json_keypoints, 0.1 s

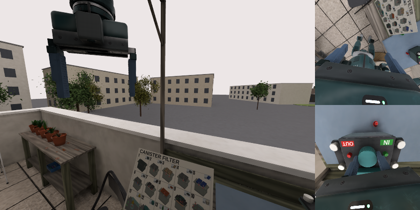R 182 -750 216, 0 1 -100, 56 83 0, 51. L 351 21 607, 0 0 -100, 0 -100 0, 110. Base. Camera 118 -26 608, 95 -29 -14, -29 -96 0
{"right": {"points": [181.8, -750.6, 335.9, 162.2, -779.3, 215.7, 201.6, -720.6, 216.1]}, "left": {"points": [351.2, 21.0, 726.8, 351.4, -44.1, 606.9, 351.4, 85.9, 606.7]}, "base": [0.0, 0.0, 0.000]}

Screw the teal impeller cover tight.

{"right": {"points": [181.8, -750.6, 334.9, 159.4, -784.1, 214.7, 204.4, -715.8, 215.1]}, "left": {"points": [351.6, 20.5, 726.7, 351.8, -44.6, 606.8, 351.8, 85.4, 606.7]}, "base": [-0.1, -0.1, 0.000]}
